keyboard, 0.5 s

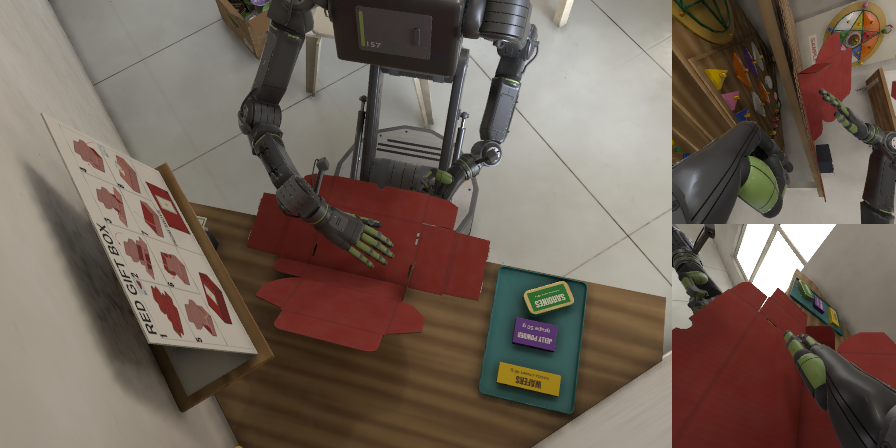R -101 1433 594, 1 100 -1, 92 -1 -38, 29, tips 55 104 74, 27 143 96, 4 153 102, -17 145 97, -40 123 85. L 57 1493 753, -96 -28 -2, 9 -38 92, 0, tips 21 -44 80, 17 -48 124, 6 -44 74, -10 -40 66, -22 -39 60. Base. Camera 2315, -9 91 40, 100 9 0

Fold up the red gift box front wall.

L> f2
